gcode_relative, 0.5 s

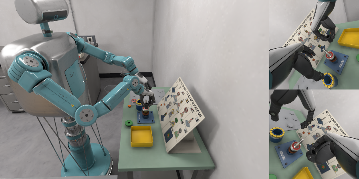R 548 -62 992, 0 0 -100, 92 39 0, 17, tips 15 29 124, 21 62 126, 4 60 125. L 523 64 1008, 0 0 -100, -92 39 0, 71, tips 15 -4 124, 21 -90 126, 4 -90 125. Base. Camera 482 -778 1552, -1 85 -53, 100 -1 -3

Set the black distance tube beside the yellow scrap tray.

T1 G91 G1 X-0.4 Y-18.3 Z-100.4 A0.0 B0.0 C0.0 S2.3
T2 G91 G1 X18.5 Y-51.4 Z5.9
